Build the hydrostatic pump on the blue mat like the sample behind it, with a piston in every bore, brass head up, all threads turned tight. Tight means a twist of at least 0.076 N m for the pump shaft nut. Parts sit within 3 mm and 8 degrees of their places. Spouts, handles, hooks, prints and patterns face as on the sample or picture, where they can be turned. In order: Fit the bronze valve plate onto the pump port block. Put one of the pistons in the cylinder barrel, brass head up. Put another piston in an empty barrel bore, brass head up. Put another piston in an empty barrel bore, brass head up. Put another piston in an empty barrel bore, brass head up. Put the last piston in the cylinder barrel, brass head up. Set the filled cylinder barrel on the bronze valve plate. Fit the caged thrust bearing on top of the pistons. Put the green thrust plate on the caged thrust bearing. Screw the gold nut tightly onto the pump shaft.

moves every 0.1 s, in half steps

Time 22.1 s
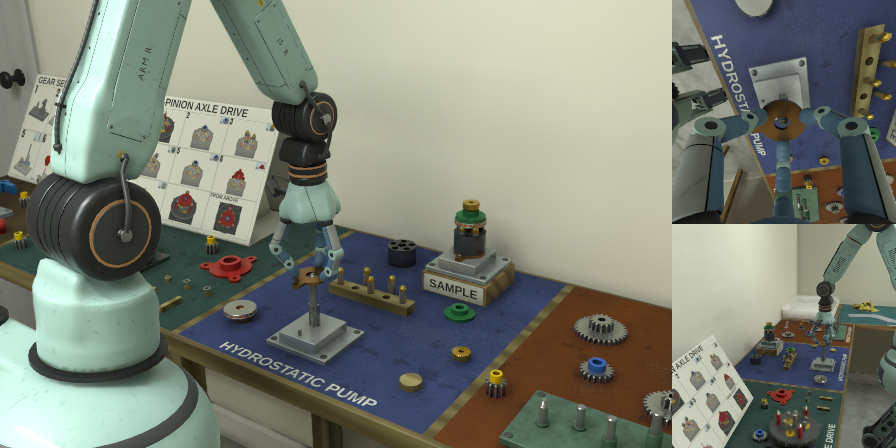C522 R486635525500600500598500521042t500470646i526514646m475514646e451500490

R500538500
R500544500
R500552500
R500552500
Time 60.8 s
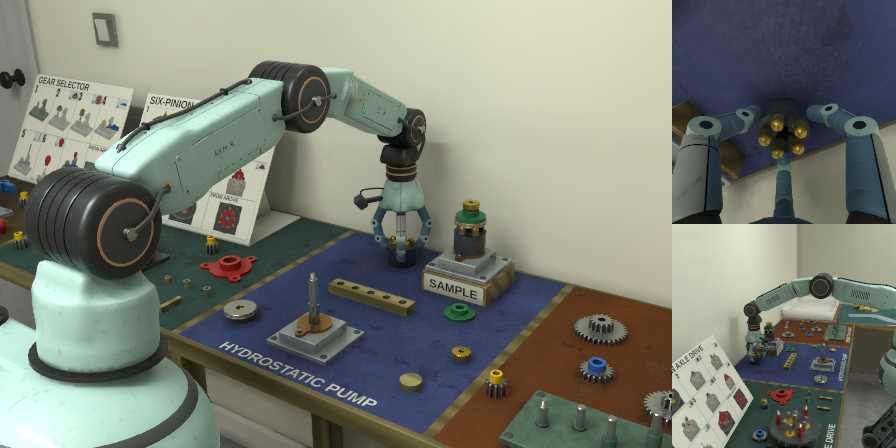C522 R529660599500600500512500599056t500464647i532518646m468518647e480566534

Rt500499500i496498500m504498500
Rt500501500i499499500m501499500
R500498500t500508498i491495498m509494497
R499488498t500516495i483490494m518489493
R495474493t500519493i478487490m523486490
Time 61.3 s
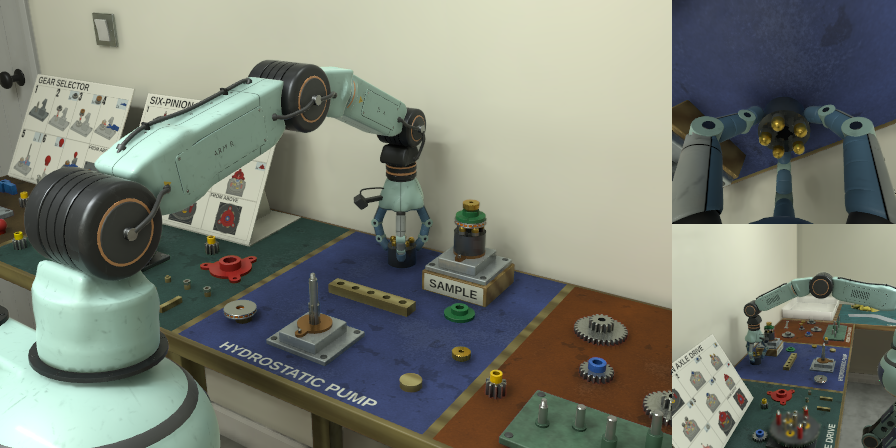C522 R529660598500600500512500599052t500466647i529517647m470518647e480565534

R485458474500502500500i479488491
R471448450
R458446432500502500500
R450448420500502500500t500517494
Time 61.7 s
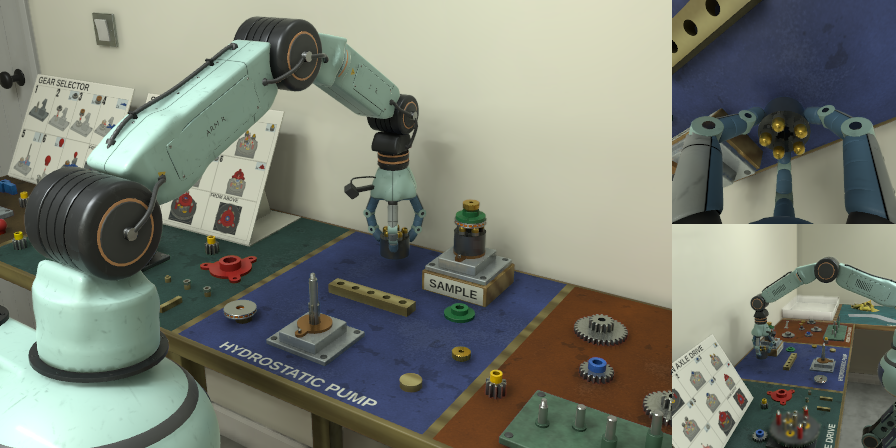C522 R523650589500600500513500599051t500467646i529517646m470518646e476545528

R448450412500504500500
R448454412
R446456413498504501500
R445456412
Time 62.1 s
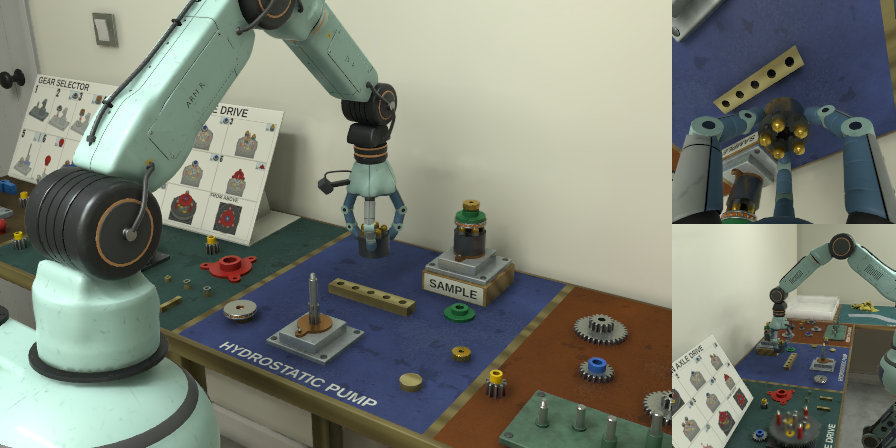C522 R511641570501600501516499599051t500467646i529517646m470518646e468523516

R448458412498504501500
R449460414
R450462416498504501500
R451464417
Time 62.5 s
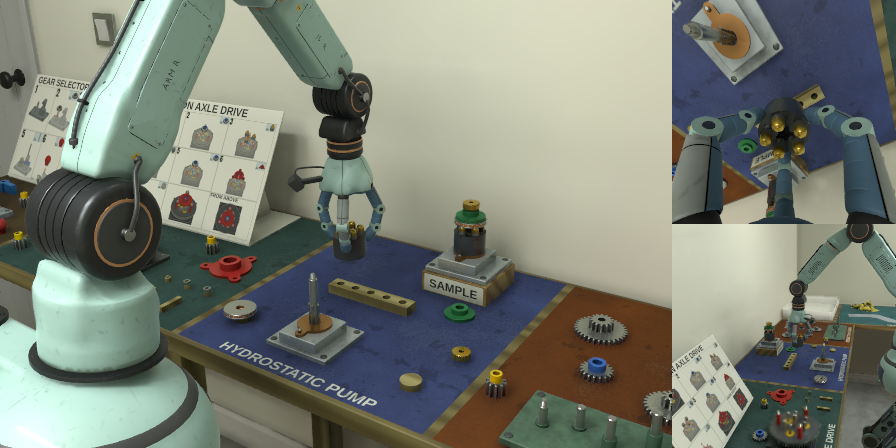C522 R500632550501600501519499598051t500467646i529517646m470518646e459508502

R452466422498502501500
R453468423498504501500
R457474426
R461480432
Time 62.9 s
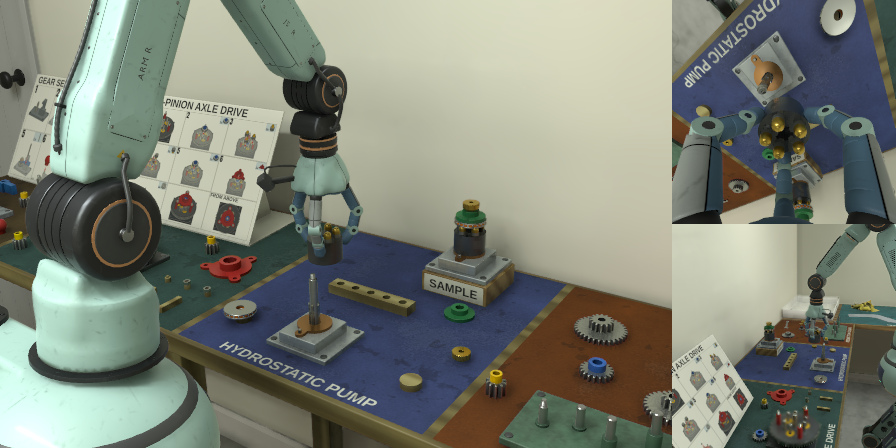C522 R490626533501600501521499598051t500467646i529517646m470518646e449499489

R471492450
R481502469498502501500
R491504487
hold
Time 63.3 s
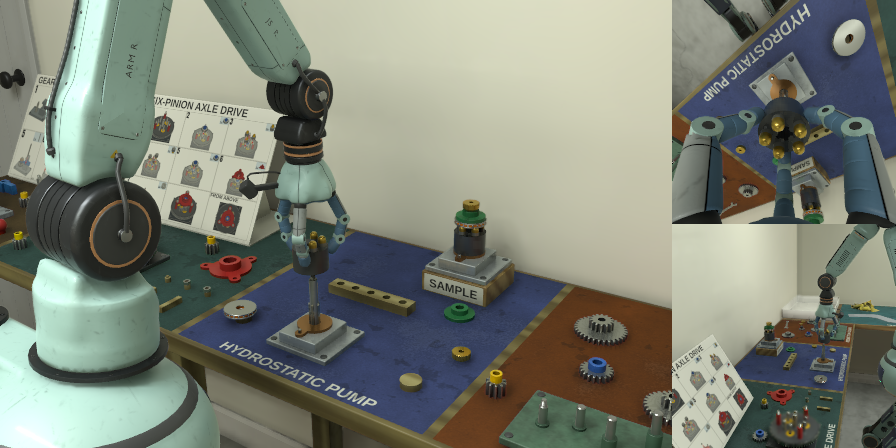C522 R485626525501600500522500598051t500467646i529517646m470518646e445496484

hold
hold
hold
R502508499
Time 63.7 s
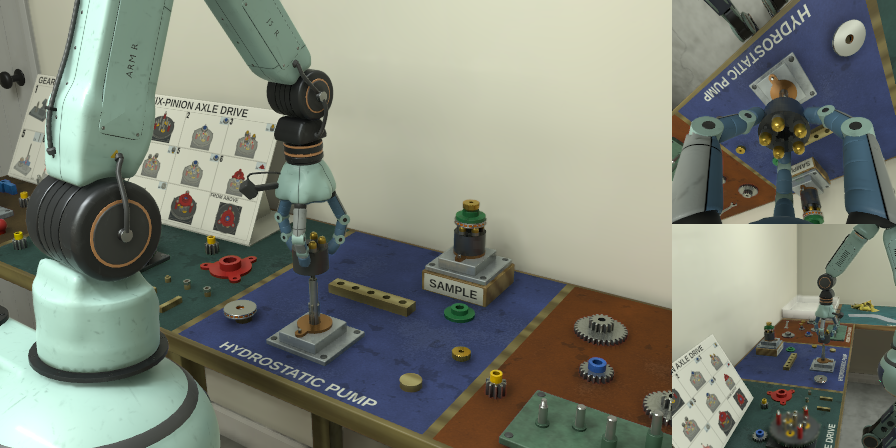C522 R485626525500600500522500598051t500467646i529517646m470518646e445497485

R502518499
R502522499
R499524498
R500532500
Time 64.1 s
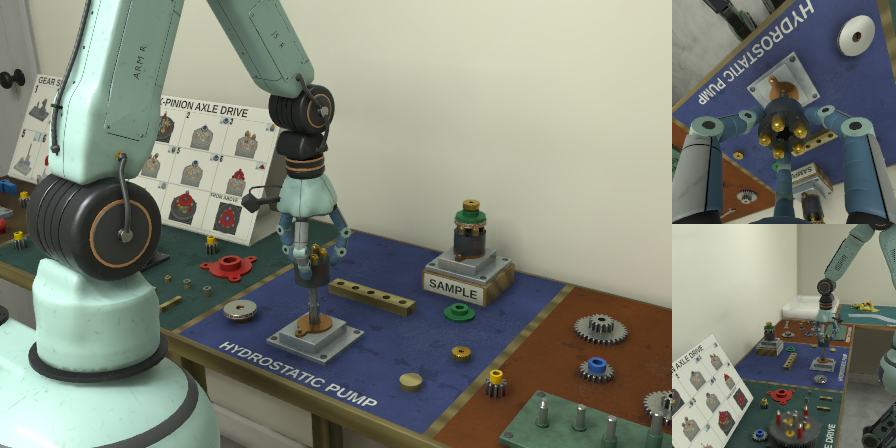C522 R485632525500600500522500598051t500467646i529517646m470518646e449498488

R500538500
R499538498
R499536498
R499532498
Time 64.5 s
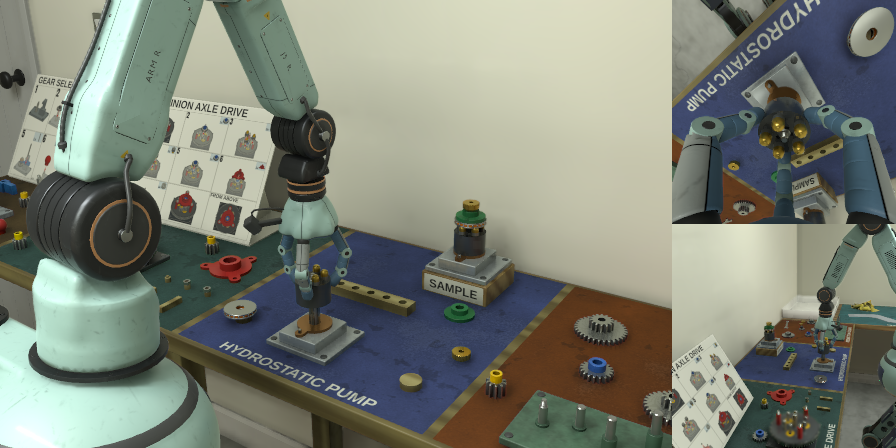C522 R485641525500600500522500598051t500467646i529517646m470518646e454502494

R500528500i480487491m521485491
R500532500
R497536499
R497530499
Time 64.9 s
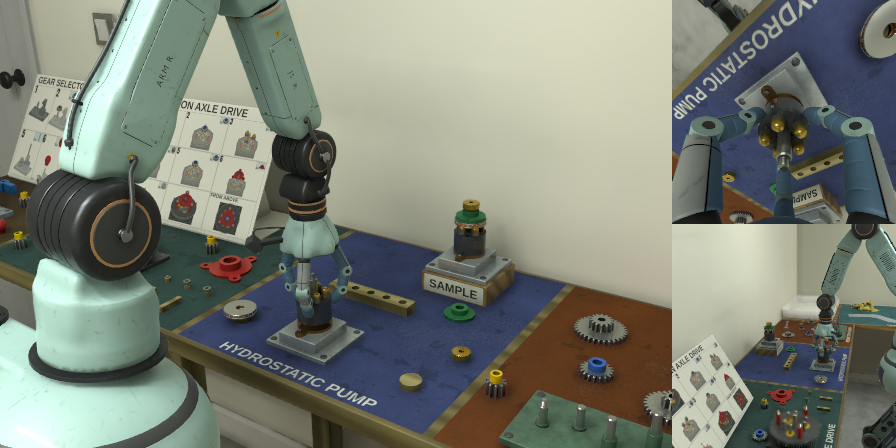C522 R485649525500600500522500598051t500467646i528517646m470517646e459506499

R500520500
R499508498
hold
hold
R500504500t500509497i490493496m511492496
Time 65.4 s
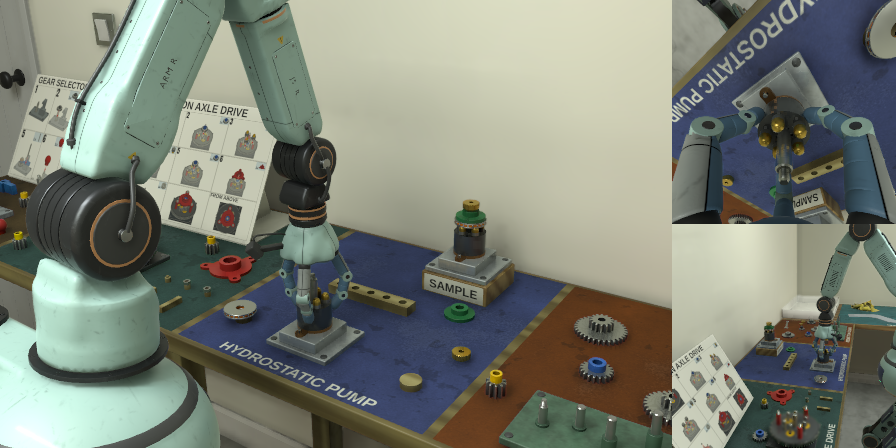C522 R485651525500600500522500598051t500467646i528517646m470517646e461508500

Rt500499500i499500500m500500501
Rt500498500i502501500m498501500
Rt500496500i503502500m497502500
Rt500494500i506503500m495503499
Rt500494500i506503500
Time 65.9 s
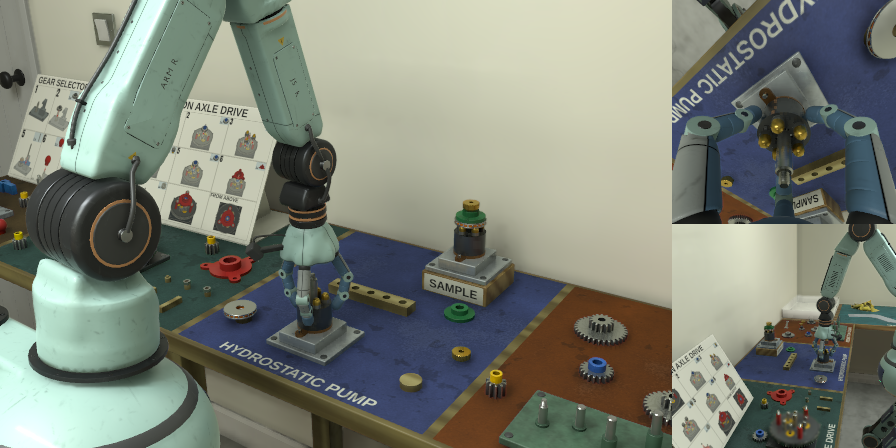C522 R485651525500600500522500598059t500462646i532519646m467519647e461508501

hold
Rt500499500
R500492500
R500478500
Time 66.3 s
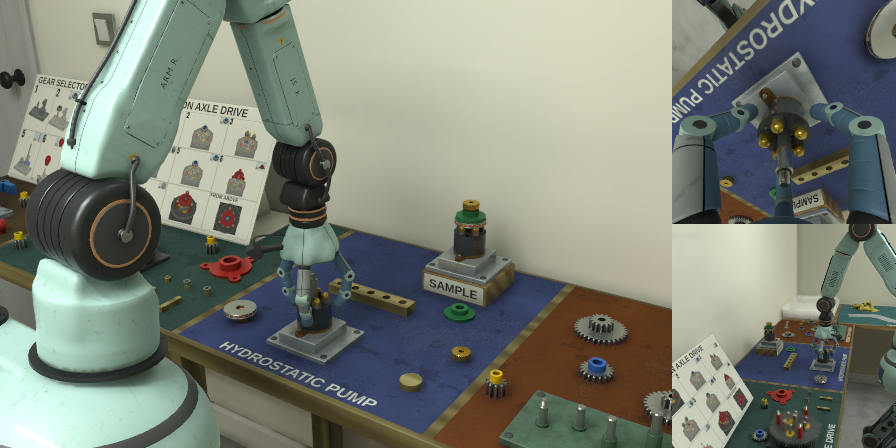C522 R485651525500600500522500598067t500459646i536521646m464521646e460508500

R499458498
R499438498
R500426500i500500501
R498422501
